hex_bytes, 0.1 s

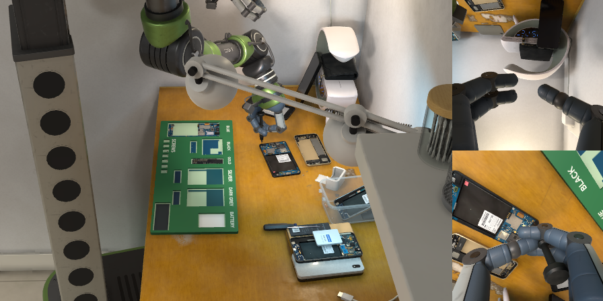R 108 1008 1471, -2 100 2, -77 -3 63, 0, tips 0 4 125, 12 -2 128, -12 3 128. L 98 752 1655, 77 64 -8, 8 4 100, 24, tips 0 21 130, 12 -20 130, -12 -20 130. Base. Camera 1054, 0 58 81, 100 0 0

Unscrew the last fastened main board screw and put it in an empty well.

7DB8078007F481A524FFF800800800800800800800800800800800800800800800CF7800800800800800800800800800800800800
